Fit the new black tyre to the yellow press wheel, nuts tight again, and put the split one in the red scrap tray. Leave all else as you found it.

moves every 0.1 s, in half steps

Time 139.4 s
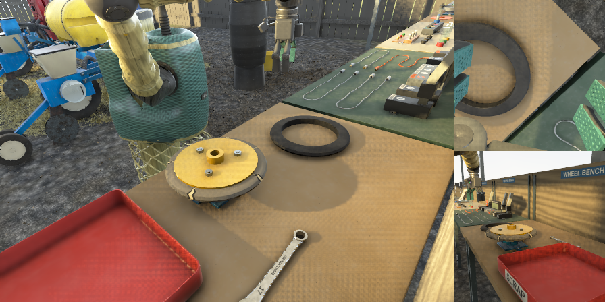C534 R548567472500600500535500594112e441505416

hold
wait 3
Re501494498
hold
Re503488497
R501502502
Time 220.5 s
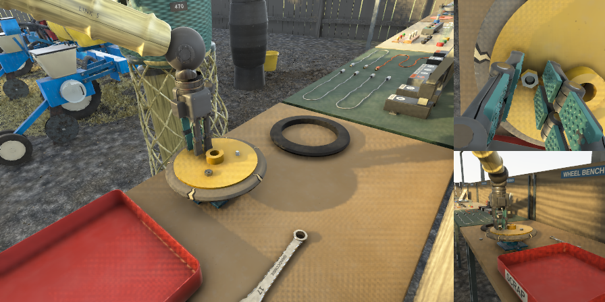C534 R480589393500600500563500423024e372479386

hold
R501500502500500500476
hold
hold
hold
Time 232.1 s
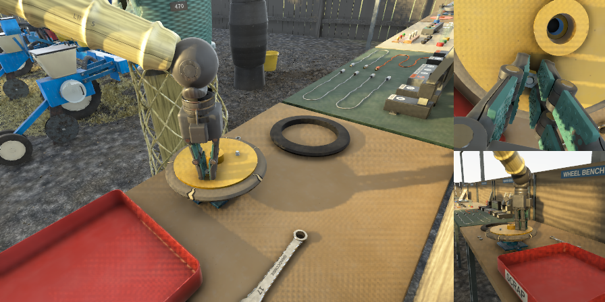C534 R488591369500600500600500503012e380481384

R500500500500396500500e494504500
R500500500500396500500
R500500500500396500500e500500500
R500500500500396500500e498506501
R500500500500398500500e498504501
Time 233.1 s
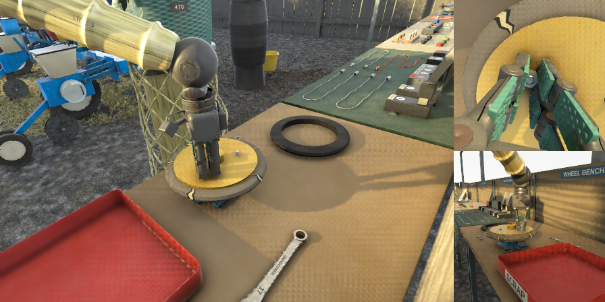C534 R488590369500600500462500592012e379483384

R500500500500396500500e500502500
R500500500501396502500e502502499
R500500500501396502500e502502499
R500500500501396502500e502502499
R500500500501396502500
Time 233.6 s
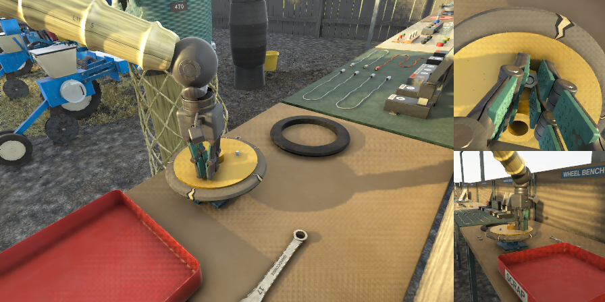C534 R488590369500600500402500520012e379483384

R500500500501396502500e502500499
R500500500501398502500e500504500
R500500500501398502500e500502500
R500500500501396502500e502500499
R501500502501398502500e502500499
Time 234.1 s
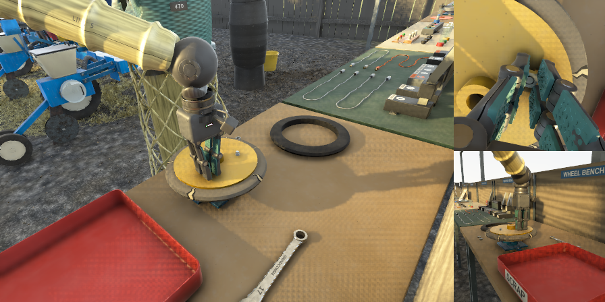C534 R488590369500600500428500431012e378483384

R501500502500432500500
R500500500500472500500
hold
hold
R500500500501502502512
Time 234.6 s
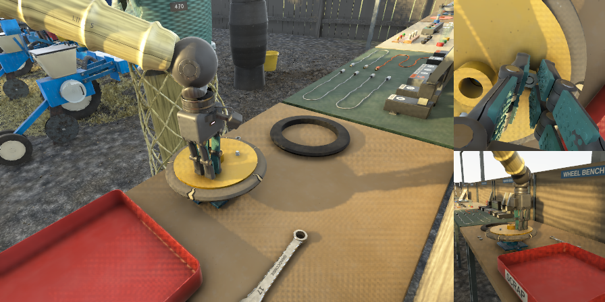C534 R488590369500600500444500417012e378483384

hold
R501500502500500500500
R501498502
R501498502500502500500
R500498500500534500500e500500500
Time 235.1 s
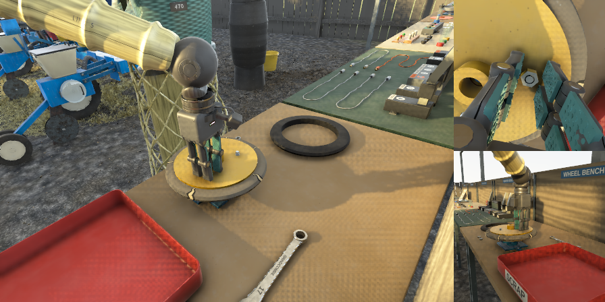C534 R487590369500600500441500419024e379483384

R500500500500576500500e500500500
R500500500500598500500e502502499
R501500502500602500500e502504499
R501498502500602500500
R501500502498602501500e500500500
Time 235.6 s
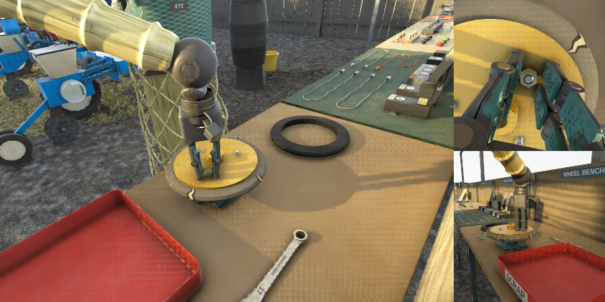C534 R487590369500600500400500497024e379483384

R502498499498602501500
R500500500500602500500e500500500
R502498499500602500500e500500500
R501500502500602500500
R501500502500602500500e500498500
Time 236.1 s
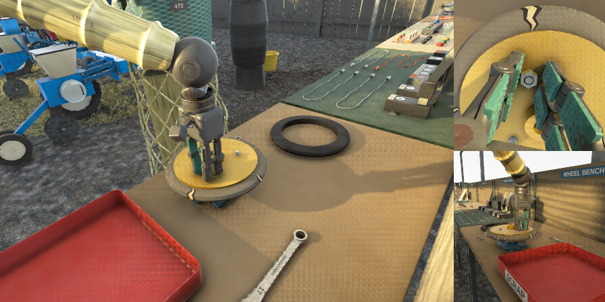C534 R487590369500600500440500580024e379482384

R501500502500604500500e500500500
R500500500500604500500e500502500
R502498499500602500500
R500500500500602500500e500500500
R501500502500602500500
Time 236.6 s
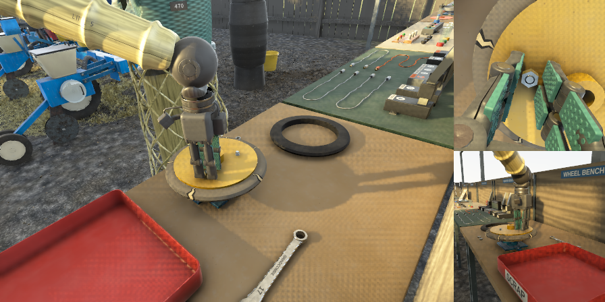C534 R487590369500600500531500595024e379482384

R499500502501602502500e500500500
R500498500501602502500
R500500500500604500500e500500500
R502500499498602501500e500500500
R501500502500602500500e500500500
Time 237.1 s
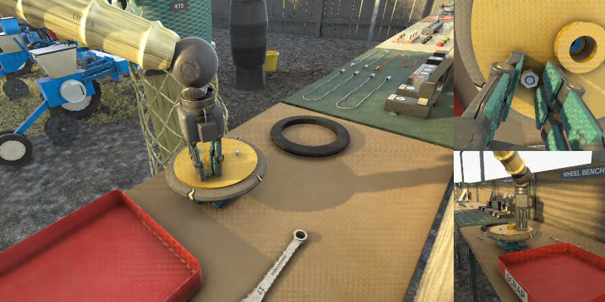C534 R487590369500600500596500530024e379482384

R501500502500602500500e500498500
R500500500500602500500e500498500
R500500500500604500500e500500500
R501498502500604500500
R501498502500602500500e500498500
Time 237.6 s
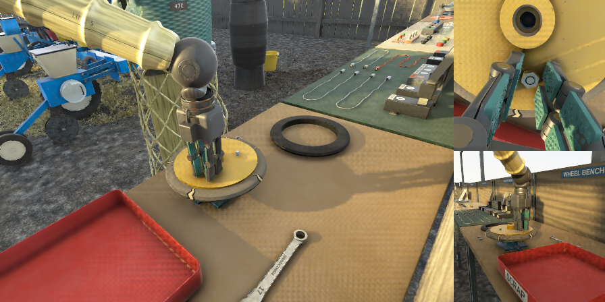C534 R487590369500600500579500438024e380481384

R502498499498602501500
R500500500500580500500e500502500
R501500502500538500500
hold
hold
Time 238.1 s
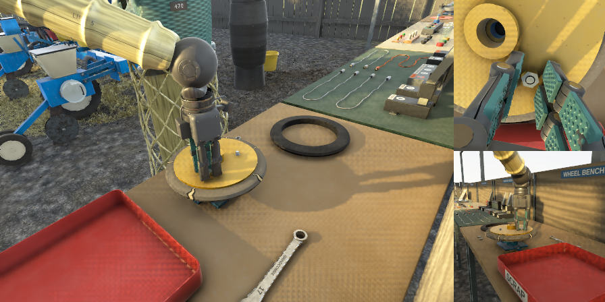C534 R487590369500600500543500410024e380481384

R502498499500500500476
hold
hold
hold
R501500502500476500500
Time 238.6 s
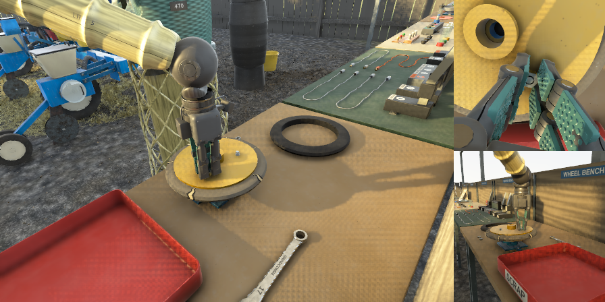C534 R488590369500600500545500411012e380481384

R501500502500436500500e500502500
R501500502500408500500
R501500502500400500500e500502500
R501500502500398500500e494508500
R501500502500398500500
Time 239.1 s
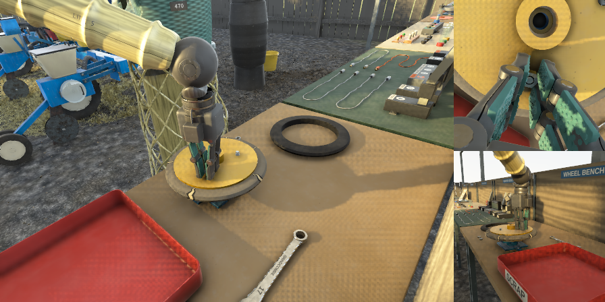C534 R488590369500600500597500476012e379481384

R500500500500398500500e500500500
R501500502500398500500e498504501
R501500502500396500500e494508500
R501500502500396500500
R501500502500398500500e500502500
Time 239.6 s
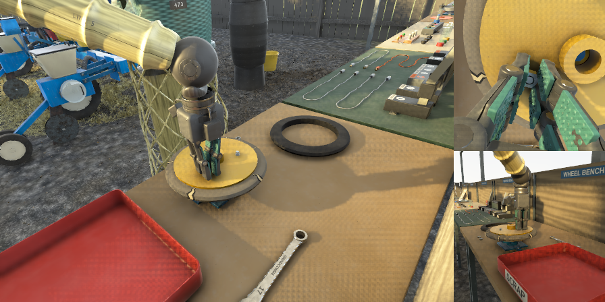C534 R488590369500600500575500566012e380481384

R501500502500398500500
R500500500502398499500e498504501
R500500500502398499500e494508500
R501500502500398500500
R501500502500398500500e500500500
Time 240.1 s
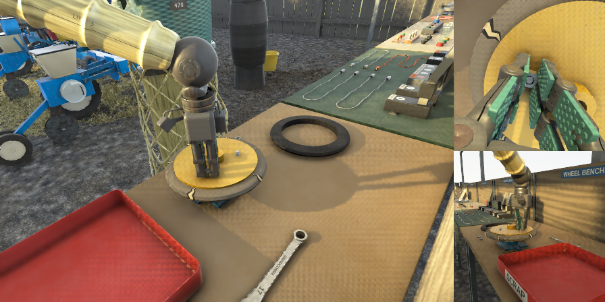C534 R488590369500600500489500599012e379482384

R501500502500398500500e498504501
R501500502500396500500e498504501
R501500502500396500500e500504500
R501500502500398500500e496508499
R501500502500398500500
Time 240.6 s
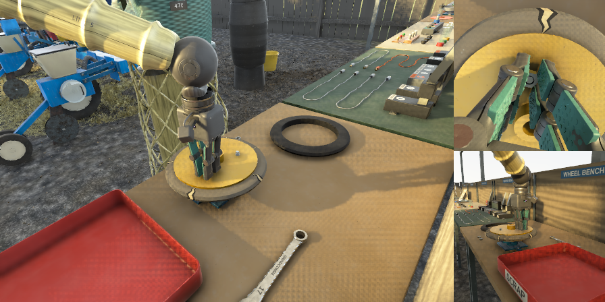C534 R487590369500600500412500548012e378483384

R501500502500398500500e500502500
R501500502500398500500
R501500502500398500500e498502501
R501500502500396500500e500502500
R501500502501398502500e500504500
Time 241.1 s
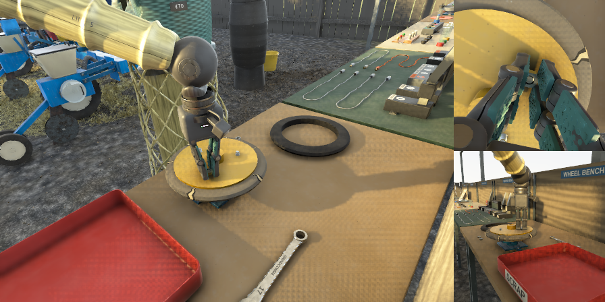C534 R487590369500600500410500456012e378483384

R501500502501398502500
R501500502500410500500e500500500
R501500502500448500500
hold
R501500502500498500500
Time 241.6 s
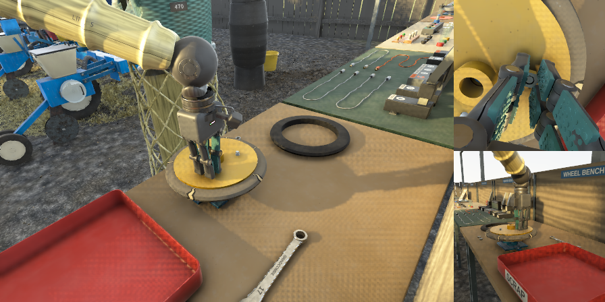C534 R487590369500600500444500417012e378483384

hold
R501500502500500500512
hold
hold
R500498500
R500498500500514500500
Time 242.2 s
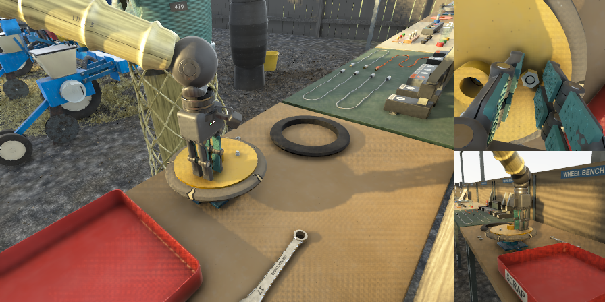C534 R487590369500600500444500417024e378483384

R500498500500552500500e502502499
R502498499500586500500e502502499
R500500500500600500500e502504499
R500500500500602500500
R500500500500602500500e500500500
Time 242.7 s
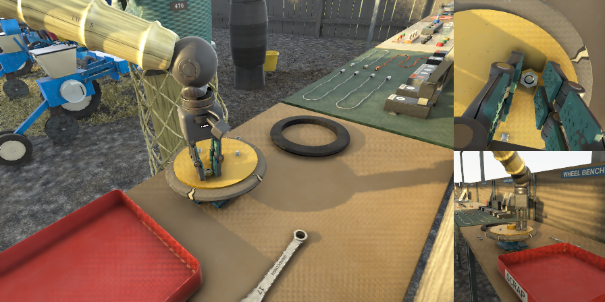C534 R487590369500600500403500476024e378483384

R501498502500602500500e500502500
R501500502500602500500e500500500
R500498500500602500500e500500500
R500500500500602500500
R500500500500604500500e502500499
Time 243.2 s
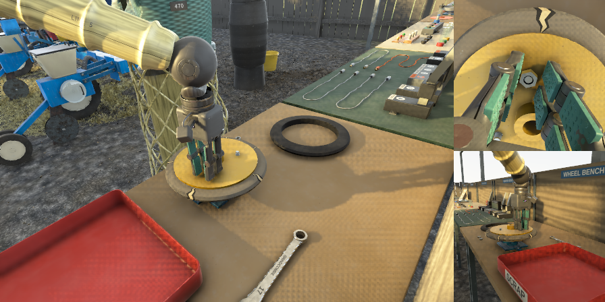C534 R487590369500600500424500565024e378483384

R502498501500604500500
R501500502501602502500e500502500
R500500500501602502500
R500500500500602500500e500498500
R502496499498602501500e500498500
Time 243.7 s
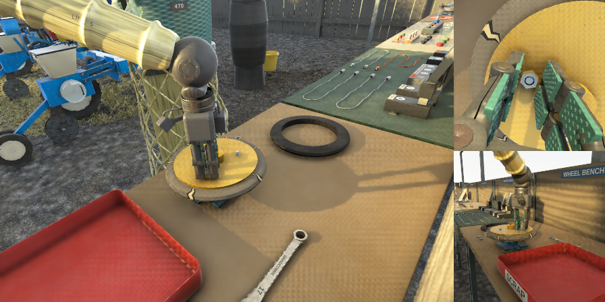C534 R487590369500600500501500600025e379482384

R501500502500602500500
R501500502500602500500e500500500
R501500502500602500500
R501502502500604500500e500500500
R500498500500602500500
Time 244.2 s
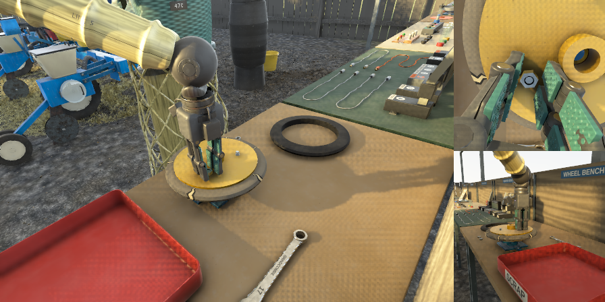C534 R488590369500600500587500549024e379482384

R500500500501602502500e500500500
R500498500500602500500
R501500502500602500500e500500500
R501500502500602500500
R500500500500604500500e500500500
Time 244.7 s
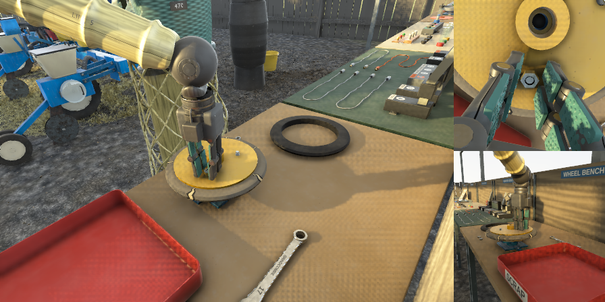C534 R487590369500600500590500457024e380481384

R502498499500604500500
R500500500500598500500e500500500
R501498502498564501500
R501500502
R502498499500504500500
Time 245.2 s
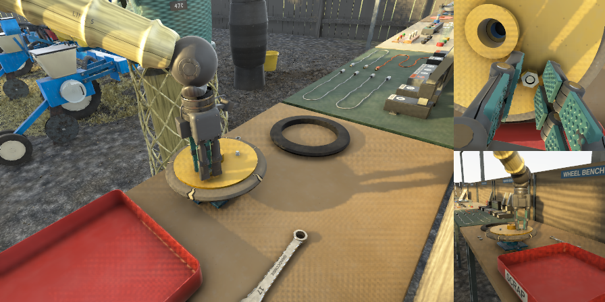C534 R487590369500600499543499410024e380480384

R500500500502500499476
hold
hold
hold
R501498502499494502500
